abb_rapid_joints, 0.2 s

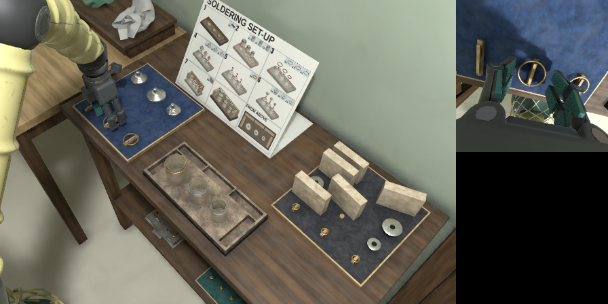R joints 140 -7 30 103 -22 -40 55, 673 90 50, 0 0 -100, -17 -98 0, 63. Torso joints 506. Camera 198 -687 977, 49 36 -79, 60 -80 0
MoveAbsJ [139.9,-7.3,30.2,103.2,-22.0,-40.2,55.2], vmax, fine, tool0;
g_MoveTo 63.5;
Set_torso [505.5];

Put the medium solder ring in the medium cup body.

MoveAbsJ [139.8,-7.4,30.1,103.3,-22.0,-40.0,55.2], vmax, fine, tool0;
